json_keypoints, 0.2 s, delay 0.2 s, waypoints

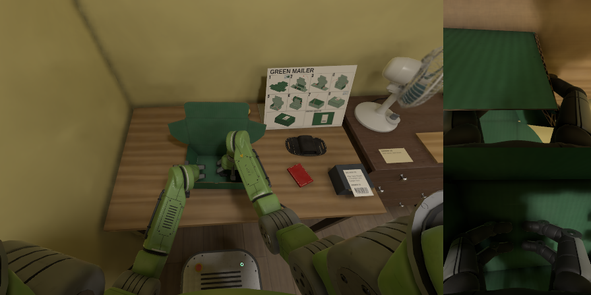R 489 -63 -3, 2 9 -100, 6 99 10, 13, tips 18 -14 126, 18 15 128, -18 14 129, -18 -14 126. L 493 107 35, 54 0 -84, 5 100 3, 31, tips 18 25 129, 18 -22 128, -18 -18 127, -18 25 129. Base. Camera 98 -4 808, 55 -3 -84, -6 -100 0
{"right": {"points": [486.9, -74.2, 116.2, 488.0, -79.3, -4.8, 490.1, -46.6, -1.7], "thumb": [18.5, -14.2, 125.6], "index": [18.4, 14.7, 128.1], "middle": [-18.4, 14.5, 128.5], "ring": [-18.4, -13.9, 126.0]}, "left": {"points": [428.4, 107.4, 135.8, 494.6, 132.6, 35.7, 492.2, 81.6, 34.3], "thumb": [18.3, 25.4, 129.2], "index": [18.4, -21.6, 128.4], "middle": [-18.4, -18.2, 126.6], "ring": [-18.4, 24.6, 129.4]}, "base": [0.0, 0.0, 0.000]}

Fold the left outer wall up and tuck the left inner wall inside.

{"right": {"points": [484.3, -74.8, 114.4, 484.1, -81.3, -7.0, 486.5, -43.0, -2.9], "thumb": [18.5, -17.1, 130.4], "index": [18.4, 16.2, 129.7], "middle": [-18.4, 16.8, 130.2], "ring": [-18.4, -16.9, 129.9]}, "left": {"points": [429.8, 111.8, 135.0, 495.3, 123.2, 34.4, 494.2, 99.7, 33.7], "thumb": [18.3, 13.4, 124.6], "index": [18.4, -6.5, 122.8], "middle": [-18.4, -9.4, 123.1], "ring": [-18.4, 6.1, 121.4]}, "base": [0.3, 0.3, 0.000]}
